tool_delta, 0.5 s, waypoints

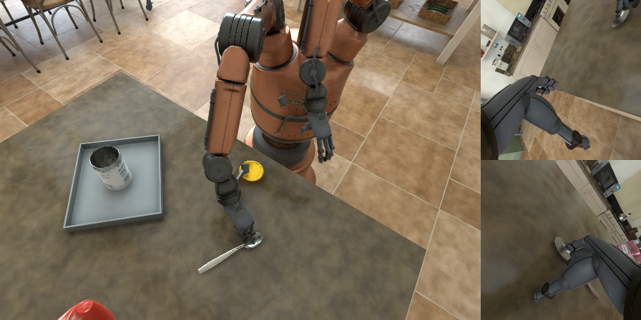R 36 731 294, 0 100 0, 59 0 -81, 63, tips 12 -11 103, 10 93 102, 5 37 62, -9 34 56. L 239 621 506, 0 100 0, -40 0 92, 81, tips 13 19 99, 18 -97 100, 3 -97 100, -10 -98 98. Camera 744, 3 81 58, 100 -4 0

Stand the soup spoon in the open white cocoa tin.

R568487506502501500495t501501500i506492503m500500501r500500500 L500499501500500500500t500500500i500499499m500500500r500500499
